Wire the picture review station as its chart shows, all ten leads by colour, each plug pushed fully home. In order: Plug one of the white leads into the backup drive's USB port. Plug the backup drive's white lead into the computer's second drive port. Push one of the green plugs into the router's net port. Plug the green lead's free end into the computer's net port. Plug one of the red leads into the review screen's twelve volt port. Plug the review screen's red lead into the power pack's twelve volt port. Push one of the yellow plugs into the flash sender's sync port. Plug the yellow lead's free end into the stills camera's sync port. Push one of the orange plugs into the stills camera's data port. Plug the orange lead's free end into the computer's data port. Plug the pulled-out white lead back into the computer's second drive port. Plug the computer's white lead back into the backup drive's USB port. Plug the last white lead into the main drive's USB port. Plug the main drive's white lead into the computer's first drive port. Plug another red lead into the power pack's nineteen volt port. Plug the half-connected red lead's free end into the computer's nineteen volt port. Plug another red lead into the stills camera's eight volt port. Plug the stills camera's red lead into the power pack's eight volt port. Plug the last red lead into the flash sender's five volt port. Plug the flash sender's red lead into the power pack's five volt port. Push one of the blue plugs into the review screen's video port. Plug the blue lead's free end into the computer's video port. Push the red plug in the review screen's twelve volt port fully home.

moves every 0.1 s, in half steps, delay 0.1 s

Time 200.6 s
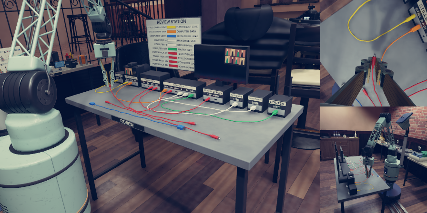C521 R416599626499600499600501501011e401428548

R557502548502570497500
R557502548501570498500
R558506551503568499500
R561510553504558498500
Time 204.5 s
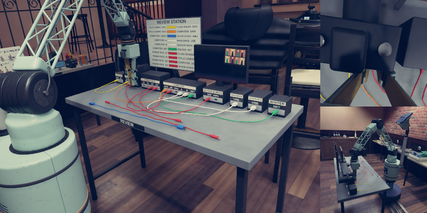C521 R444606651500600500573500432019e418446564

R496468483
R492460457
R495466426499504502537
R507484398499512502500
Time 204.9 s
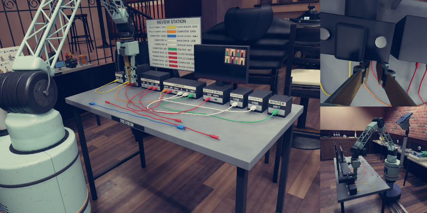C521 R443600644500600501573500432019e416437556

R524498386499520502500
R540500383497528501500
R552500386497534501500
R556502389494538501500
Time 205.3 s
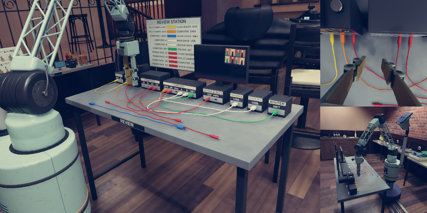C521 R449599620500600502560502420056e420427541

R557500390494538501500
R556502391496538500500
R558502388496538500500
R557502390496538500500
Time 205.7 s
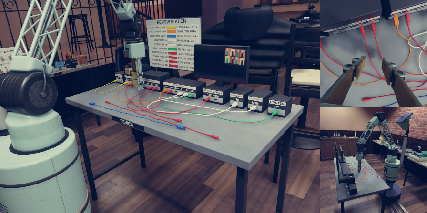C521 R461599596499600502535502406056e427421528

R557500390496538500500
R556500389494538499500
R558502388494538499500
R557502390494538499500
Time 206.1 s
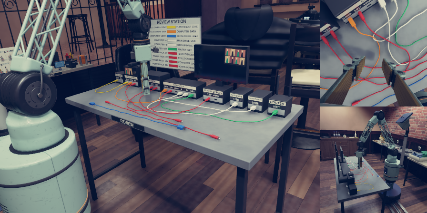C521 R473599572499600502507502400056e434417515

R557500390496538500500
R557500390496538500500
R558502388494538499500
R557502390494538499500
